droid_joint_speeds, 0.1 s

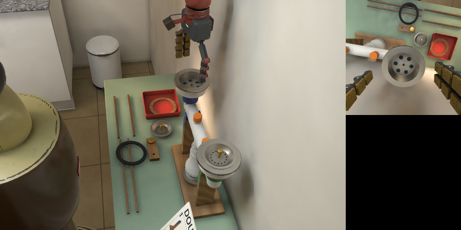R joints -13 11 27 91 0 52 1, 579 132 372, -1 -1 -100, -21 98 0, 125. Torso joints 419. Camera 351 -675 1011, 15 69 -71, 98 -19 2

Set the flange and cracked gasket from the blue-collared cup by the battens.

[0.00, 0.05, 0.04, 0.00, 0.00, -0.09, 0.00, 0.05, 0.000]
